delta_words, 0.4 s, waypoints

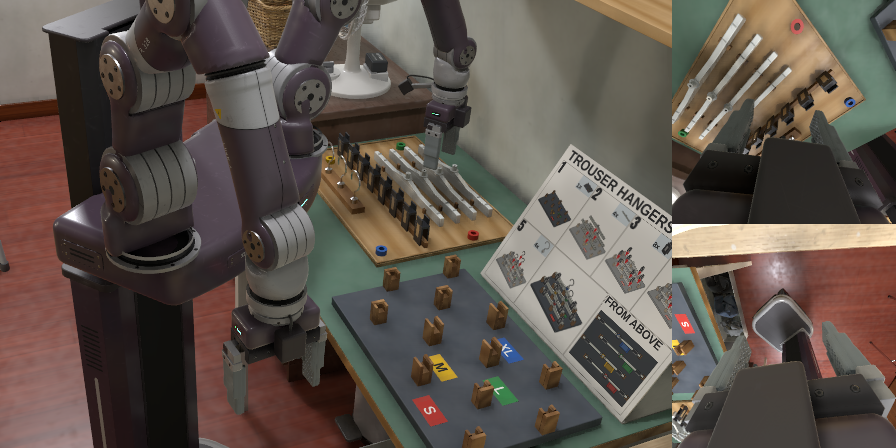R -36 720 760, 0 100 0, -86 0 -52, 94. L 255 764 1495, 0 100 0, -53 0 -85, 74. Base. Camera 931, 3 53 85, 100 -6 0

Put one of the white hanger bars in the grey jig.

R left 1 L left 14 down 18 away 45 cw 16 close 28 B499500500
